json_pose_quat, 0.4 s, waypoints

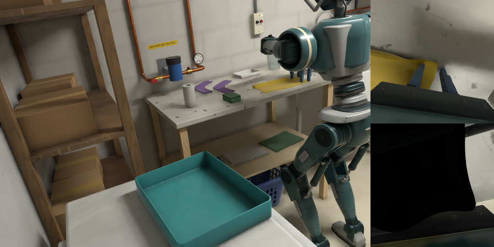R 348 -125 894, 1 6 -100, -9 -99 -6, 37. L 450 -144 894, 2 5 -100, -8 -100 -6, 39. Base. Camera -940 1078 1390, 88 -29 -38, -37 -92 -14
{"right": {"position": [0.348, -0.125, 0.894], "rotation": [0.030, -0.999, 0.045, -0.005], "gripper": 0.037}, "left": {"position": [0.450, -0.144, 0.894], "rotation": [0.028, -0.999, 0.039, -0.008], "gripper": 0.039}, "base": [0.000, 0.000, 0.000]}

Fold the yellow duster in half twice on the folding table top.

{"right": {"position": [0.350, -0.111, 0.888], "rotation": [0.036, -0.998, 0.047, -0.003], "gripper": 0.019}, "left": {"position": [0.452, -0.129, 0.888], "rotation": [0.037, -0.999, 0.039, -0.006], "gripper": 0.018}, "base": [0.000, 0.000, 0.001]}
